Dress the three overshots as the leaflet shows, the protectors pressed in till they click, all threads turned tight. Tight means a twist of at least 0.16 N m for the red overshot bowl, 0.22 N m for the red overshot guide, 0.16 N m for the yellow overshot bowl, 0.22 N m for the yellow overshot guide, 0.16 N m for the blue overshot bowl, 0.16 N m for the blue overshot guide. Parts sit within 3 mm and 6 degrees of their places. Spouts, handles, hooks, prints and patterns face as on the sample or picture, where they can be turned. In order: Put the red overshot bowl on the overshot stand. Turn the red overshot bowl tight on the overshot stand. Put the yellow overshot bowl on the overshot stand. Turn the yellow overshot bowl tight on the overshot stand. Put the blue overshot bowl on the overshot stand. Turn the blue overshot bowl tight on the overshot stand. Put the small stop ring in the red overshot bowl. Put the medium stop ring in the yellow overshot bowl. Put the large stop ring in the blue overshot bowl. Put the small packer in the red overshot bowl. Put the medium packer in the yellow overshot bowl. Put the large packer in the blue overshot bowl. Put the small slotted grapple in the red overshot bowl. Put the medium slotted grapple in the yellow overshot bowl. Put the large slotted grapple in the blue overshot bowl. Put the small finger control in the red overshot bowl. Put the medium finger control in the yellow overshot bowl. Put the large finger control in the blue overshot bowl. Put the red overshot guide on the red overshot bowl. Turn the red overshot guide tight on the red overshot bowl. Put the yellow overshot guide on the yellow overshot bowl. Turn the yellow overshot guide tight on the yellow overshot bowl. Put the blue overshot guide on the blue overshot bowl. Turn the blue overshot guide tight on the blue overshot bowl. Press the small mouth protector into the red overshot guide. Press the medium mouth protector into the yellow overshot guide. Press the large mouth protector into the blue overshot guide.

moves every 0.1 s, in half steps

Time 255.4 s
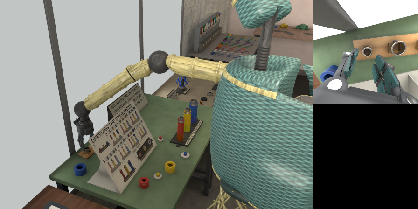C528 R400747584500600500581500558048e503627595

R487520519
R489530516
R493528507
R498520502
R500508500
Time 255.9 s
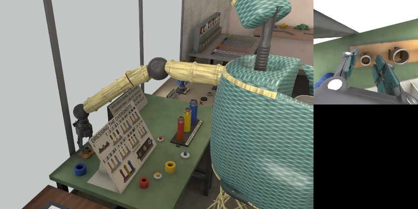C528 R398754587501600500581500558048e502635594

hold
hold
R500500500500500500474
hold
hold
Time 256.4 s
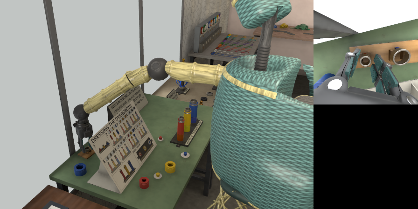C528 R398754587500600500581500558030e502636593

hold
hold
hold
R500500500500500500494
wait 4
R500480500e504486511
R503460504
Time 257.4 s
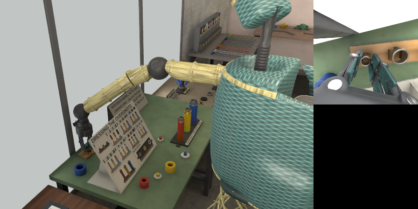C528 R398751587500600500581500558028e502635594

R514438522
R528426541
R543432565
R553448577e546440573
R558456583
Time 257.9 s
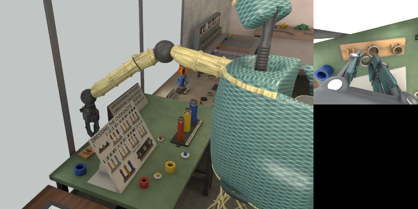C528 R408736602500600500581500558028e510617607

R560456582
R566456577
R569454572500500500500e559442562
R572456570e563446561
R574458565e563448555
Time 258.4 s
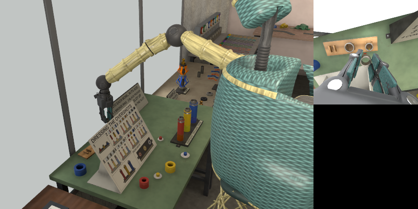C528 R426724622499600500581500558028e526601624

R572462558500492498500e562454549
R568462548500480498500e562460547
R569464542500464498500e566466548
R571466540500446498500e571474552
R576476536500430498500e576484555
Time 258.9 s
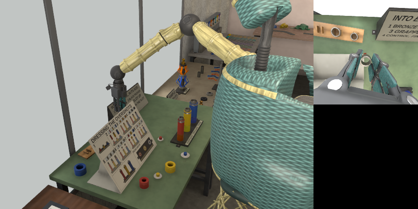C528 R445715635500600500558500581028e544590638

R582486533500420498500e580490556
R584492527500416498500e584496555
R585492520500416500500e585496551
R586490514500416500500e586496547
R587490510500416498500e585498543
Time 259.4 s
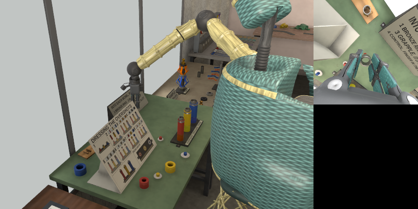C528 R468712641499600501484499599028e567588652

R588492502500416498500e585500539
R587492496500416498500e584502535
R588492489500414498500e583502531
R587492486500416498500e583504527
R586492480500416498500e582502523
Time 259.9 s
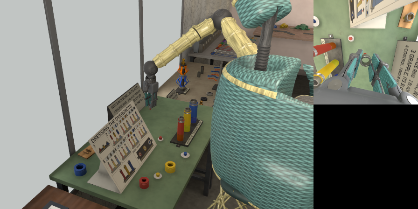C528 R492710639499600500418499558028e590588661

R585492476500416498500e579504520
R584492472500414498500e578504516
R581492468500414498500e576506514
R581492464500416498500e573506511
R580492462500416498500e573506509
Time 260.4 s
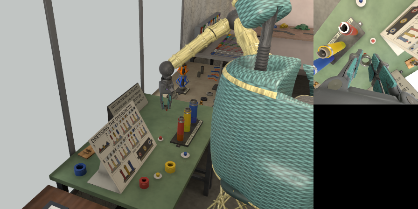C528 R515708631499600500402499482028e612589665

R580496458500418498500e569510507
R577496457500424498500e564508504
R573500456500440498500e555508502
R565504457500456498500e549512503
R545512471500474498500e529510503
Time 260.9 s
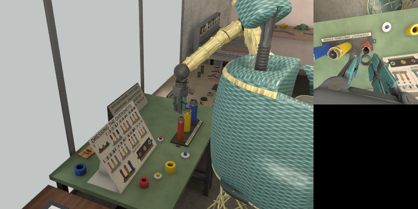C528 R534708621499600500427500432028e629592667

R522520486500490498500e505508503
R505514495
R500506498
R500500498500500500500
hold
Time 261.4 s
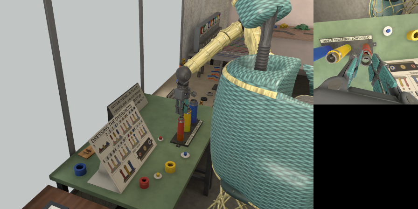C528 R536711619500600500428500430028e629593667

hold
hold
R498500498
R498500498
hold
hold
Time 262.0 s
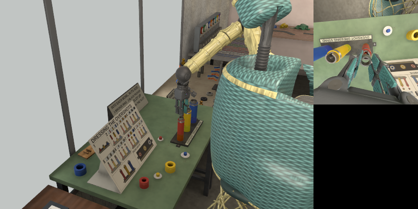C528 R536711619500600500428500430028e629593667

R498500498500498500500
R498502498500492500500
R500506498500488500500
R500508498500492500500
R500510500
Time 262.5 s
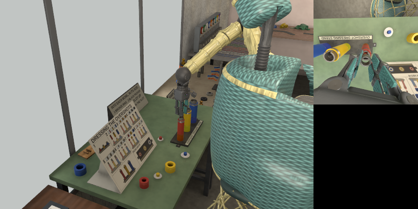C528 R536712619500600500433500426028e628593667

R500510500
R500510498
R500510498
R500512498
R500512498
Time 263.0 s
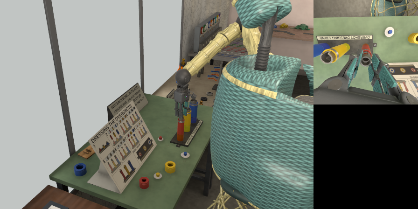C528 R536715619500600500433500426028e626594668

R500510500
R500512500
R500516500e499514504
R500516500
R500516500
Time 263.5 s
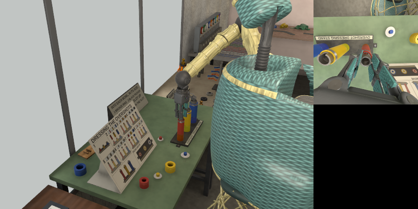C528 R536718619500600500433500426028e626596668

R500516500
R500516498
R500516498
R500518500
R500520500
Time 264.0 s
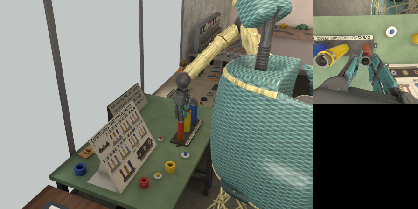C528 R536720619500600500433500426028e624597668

R498520500
R498512500
hold
hold
R498506500
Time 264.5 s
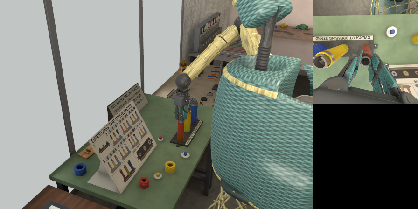C528 R536721619500600500433500426028e624597668

R498502500500500500511
hold
R498500498
hold
R500496498
